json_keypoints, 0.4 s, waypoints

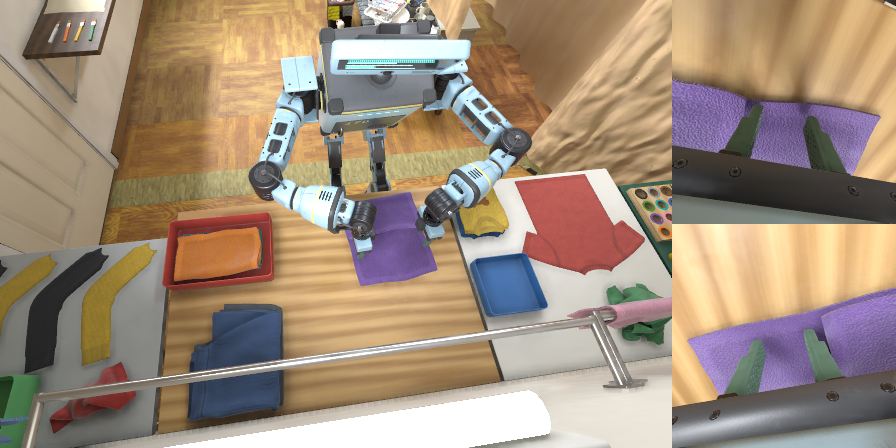R 563 -122 809, 9 0 -100, -100 -2 -9, 44. L 552 113 807, 9 0 -100, 100 3 9, 47. Base. Camera 942 -287 1835, -43 9 -90, 16 99 2
{"right": {"points": [551.9, -122.7, 928.2, 594.7, -121.4, 811.5, 530.5, -122.9, 805.8]}, "left": {"points": [542.0, 113.4, 926.8, 585.6, 114.1, 810.1, 518.9, 112.1, 804.4]}, "base": [0.0, 0.0, 0.000]}

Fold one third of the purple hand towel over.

{"right": {"points": [604.6, -118.9, 941.4, 642.7, -117.6, 823.1, 578.4, -119.2, 819.9]}, "left": {"points": [589.4, 117.0, 938.5, 627.1, 117.3, 820.2, 563.2, 115.3, 817.1]}}
